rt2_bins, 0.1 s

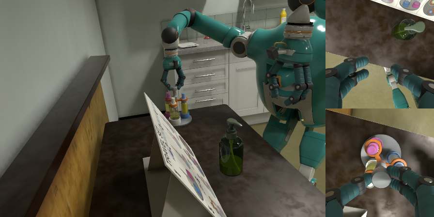R 406 -397 175, 1 -2 -100, -96 28 -1, 21, tips 0 -19 143, 12 19 145, -12 20 145. L 513 149 280, 9 -8 -99, -33 -94 5, 35, tips 0 27 145, 12 -26 146, -12 -25 146. Base. Camera 1116 398 527, -57 -72 -39, -75 65 -11

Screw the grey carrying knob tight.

0 128 128 128 128 126 84 242 128 128 128 128 128 128 128 128 128 128 128 128 128 128 128 183 128 128 128 128 128 128 128 128 128 128 128 128
